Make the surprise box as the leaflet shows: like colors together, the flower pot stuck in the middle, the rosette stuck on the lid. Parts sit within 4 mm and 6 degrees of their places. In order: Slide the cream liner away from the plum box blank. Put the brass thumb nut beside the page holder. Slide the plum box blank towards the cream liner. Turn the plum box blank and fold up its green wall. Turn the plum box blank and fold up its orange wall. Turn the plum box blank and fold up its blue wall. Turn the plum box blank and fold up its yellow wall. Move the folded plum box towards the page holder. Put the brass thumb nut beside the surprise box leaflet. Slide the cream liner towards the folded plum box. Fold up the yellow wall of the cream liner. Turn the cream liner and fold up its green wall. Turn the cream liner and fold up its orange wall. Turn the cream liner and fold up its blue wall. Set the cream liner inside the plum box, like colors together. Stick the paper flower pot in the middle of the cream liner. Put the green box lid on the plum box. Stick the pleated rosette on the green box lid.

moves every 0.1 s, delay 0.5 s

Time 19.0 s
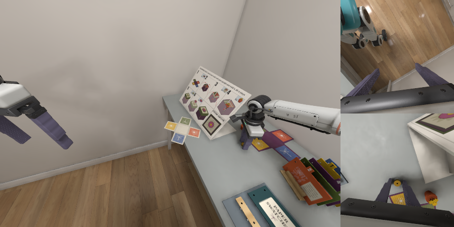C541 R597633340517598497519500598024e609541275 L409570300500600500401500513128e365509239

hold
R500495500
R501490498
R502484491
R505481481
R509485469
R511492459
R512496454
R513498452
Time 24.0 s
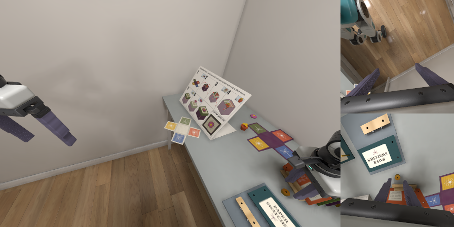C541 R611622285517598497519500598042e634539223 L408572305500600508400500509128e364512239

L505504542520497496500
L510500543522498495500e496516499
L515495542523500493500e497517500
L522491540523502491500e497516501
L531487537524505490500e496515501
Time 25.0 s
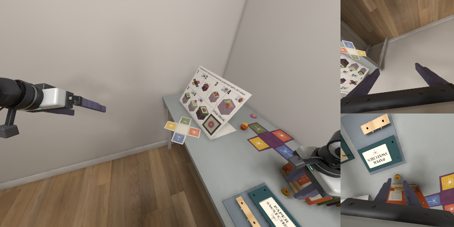C541 R611622285517598497519500598042e634538223 L418573346515570570401516505128e361525240

L542494495526525517500e500514511
L536501495530525526500e501514512
L531506495534524531500
L530512492535523534500
L532516488536523535500
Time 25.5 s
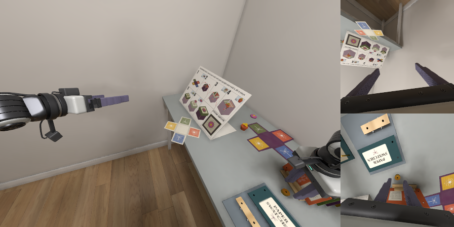C541 R611622285517598497519500598042e634538223 L445564351547534581412514546128e360534244

L533519483537524535500e504512515
L533523479538525534500e504508516
L532526476538526533500
L530531472537526532500
L527534470536526530500
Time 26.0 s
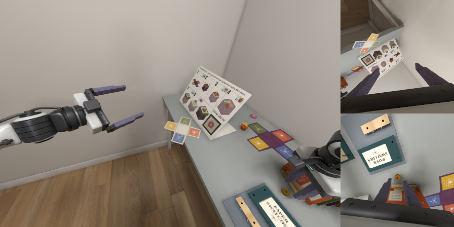C541 R611622285517598497519500598042e634538223 L464568347568520570456435562128e361543252

L523535469535526527500
L519537468534527525500
L515538468533527524500
L511537470531526522500e506500514
L506536472529525519500e505499512
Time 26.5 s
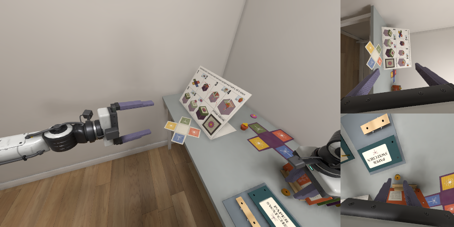C541 R611622285517598497519500598042e634538223 L481583333585525547528404500128e364546260

L502535475526524517500
L499533477524523516500
L497529480521522514500
L496526483518519512500e505499509
L495523486516517510500e505497509
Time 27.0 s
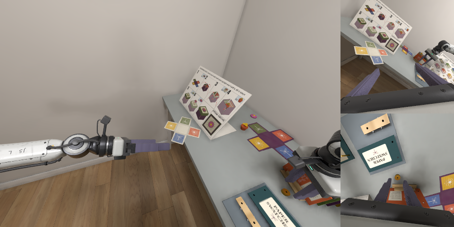C541 R611622285517598497519500598042e634538223 L489603316588541523544444430128e367549267

L495519490513514509500
L495515492510511507500
L496511494507508505500
L497507496504505503500
L499503498502503501500
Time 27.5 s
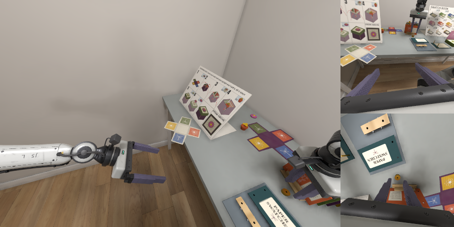C541 R611622285517598497519500598042e634538223 L487619305583556509519487403128e370549272

hold
hold
R502493504501503501540 L504506500499500500460
R504484509503506502540 L508513501499499500460
R508473516505510503540 L514521501500499500460
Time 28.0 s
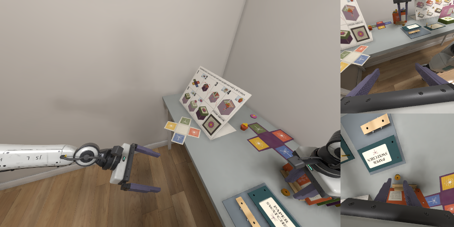C541 R611622285517598497519500598042e634538223 L486625303579561505506500400128e371549273

R511464521506515503540 L519525501
R513460526507517504540 L522526501500500500460
R515461530507518505536 L522524502500500501460
R518468535507518506500e498489513 L516518502500500501460
R521477540507518506500e497488519 L510511502500500500460
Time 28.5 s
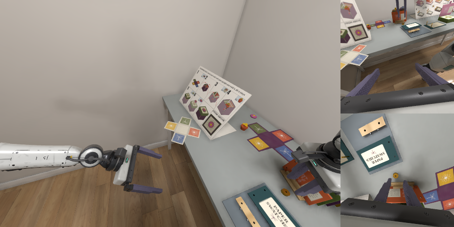C541 R613615289515599500527496596042e634538222 L489630303579561505506500400122e374552278

R523486544507519506500e496490523 L504506501500499500460
R524495546507519506500 L501502501500499500478
R525504546506518506500 L499499501500500500500
R525513544506518507500
R522523541506518507500 L500500500
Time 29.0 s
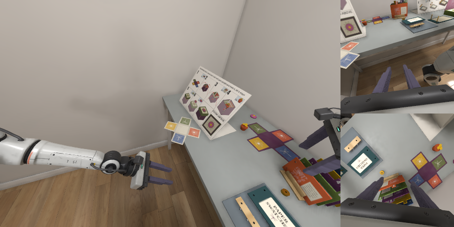C541 R623596309505599510562489578097e633533227 L500641303579562504506500400012e385557288

R520531537505518507500
R517538533505518508500
R514541527505517508500
R510541518504511505500
R506537511502505501500
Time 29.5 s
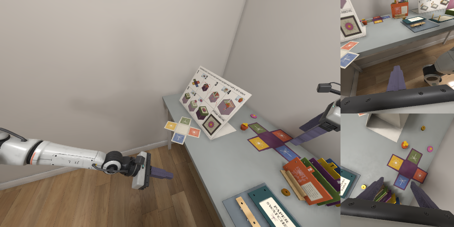C541 R635600331497598519584493553097e629532244 L499641304579562505506500400000e385558288

R503528505
R501518501
R500509499
R500503500500500500500
hold
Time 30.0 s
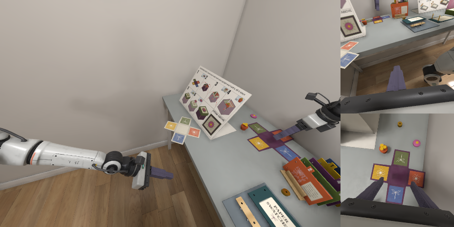C541 R642620344491596526595500531097e624541256 L499641303579562505506500400000e385558288

R500500500
R500501499
R500506499
R500513499500501500500
R500516499
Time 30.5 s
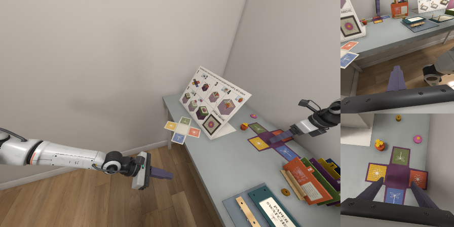C541 R642625344491596526595500531097e623543258 L499641303579562505506500400000e385558288

R500516499
R500512500
R500507500
hold
hold
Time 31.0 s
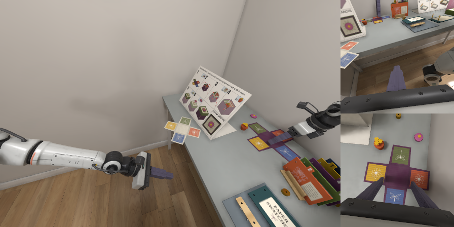C541 R642630344492596526595500530097e622545258 L499641303579562505506500400000e385558288

hold
R500503500
hold
hold
R500504500
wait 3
R495504499500503500500
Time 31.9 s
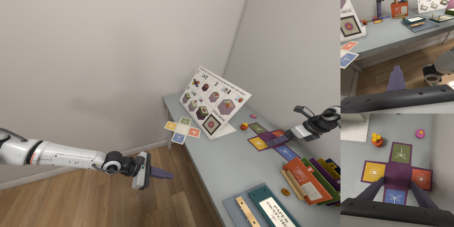C541 R642633344492596527595500530097e622547259 L500641303579562505506500400000e385558288

R490504498500506500500
R484504497499510500500e505489491
R479504495499514500500e506487490
R477504494500516500500e506491489 Le498502498
R478504494500516500500
R479504494499515500500
R480504494497514500500
R480504493494513501500
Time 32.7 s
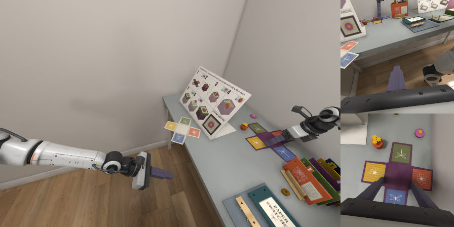C541 R637633343495596527598500519097e624543255 L500642303579562505506500400000e385558289

R481505492492513501500
R482505489491513501500
R483505487491512502500
R486505484492511502500
R487505482493509502500
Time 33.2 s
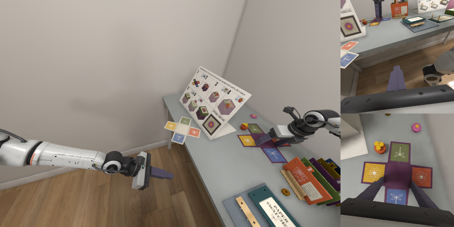C541 R626633340503597526600500490097e625540254 L499641303579562505506500400000e385559288

R490504482495506502500
R493504483498503501500
R496504488
R498504493499501500500
hold
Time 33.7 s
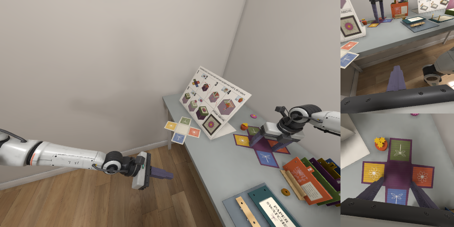C541 R617633335504599511595500469097e623539257 L499641303579562505506500400000e385559288

hold
R498504494
R497504491499501500500
R495504487499502500500
R493504484
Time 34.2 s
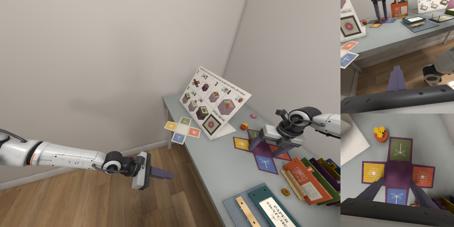C541 R615633329504600509593500464097e625538255 L500641303579562505506500400000e385559288

R492504484499495500500
R491504487499488500500
R492504492499483500500
R492504495499482500500
R492504497499483500500e499498502
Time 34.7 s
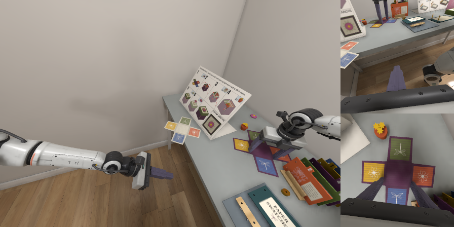C541 R612633325504600509593500463097e626538251 L499641303579562505506500400000e385559288

R493504499499485500500
R495504500500491501500
R498504499500496501500
hold
hold
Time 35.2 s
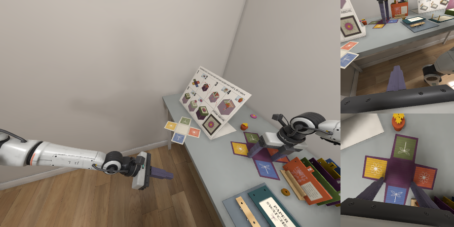C541 R608634322502600509599499490097e627538249 L499642304579562505506500400000e385559288

R499501499
R500499500500501501500
R503497504502503501500
R507495508505506500500
R508497511507508499500
R507501511507508500500
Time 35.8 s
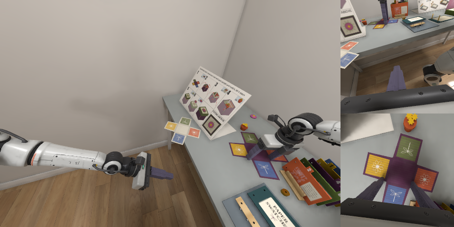C541 R607634322501600509600499498097e627538249 L499642303579562505506500400000e385559288

R505505507505505500500
R503506502
R501504500
hold
R501505499
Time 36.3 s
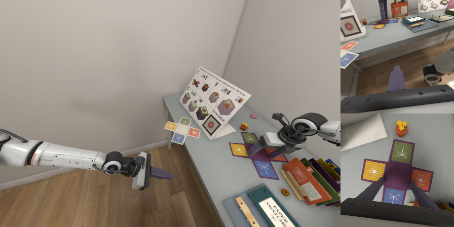C541 R610633326502598517599500487097e628538247 L499642303579562505506500400000e385559288

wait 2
R500505499499496500500
R498505498499492500500
R495505496500487500500
R492505494501483500500
R488505494501480500500
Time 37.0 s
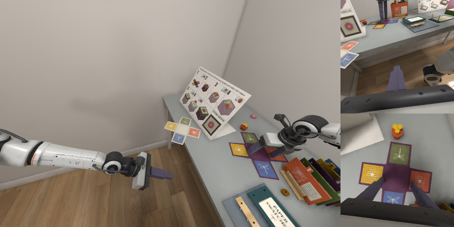C541 R611634327503598520599500486097e629538247 L500642304579562505506500400000e385559288

R485505494500480500500
R484505493500480500500
R484505493501480500500
R485505493501481501500
R487505494501483501500
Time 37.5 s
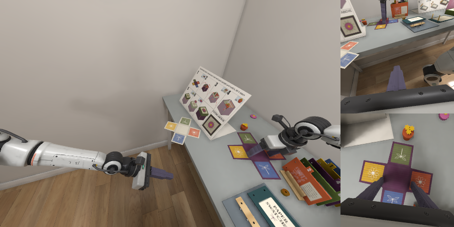C541 R608633326498598521599500510097e629539245 L499642303579562505506500400000e385559288

R491505495500489500500
R495505496
hold
hold
R496505495500496500500e500497501 Le500500501
